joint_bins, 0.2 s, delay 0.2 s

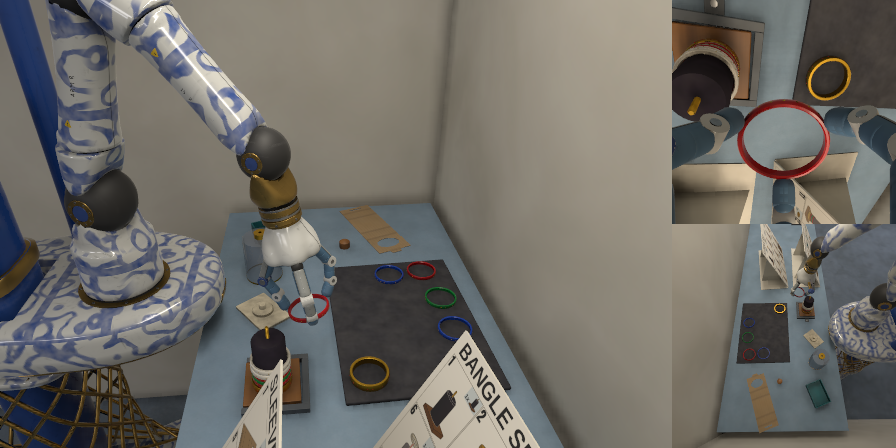R joints 20 6 -4 132 1 30 -4, 394 -149 183, 19 -8 -98, 91 -35 21, 64, tips 0 -40 146, 34 20 146, -35 20 146. Torso joints 532. Base. Camera 395 -754 673, 7 86 -50, 100 -9 -2

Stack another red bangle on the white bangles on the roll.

132 135 125 138 131 120 121 88 128 128 128 128 128 128 128 128 128 128 128 128 128
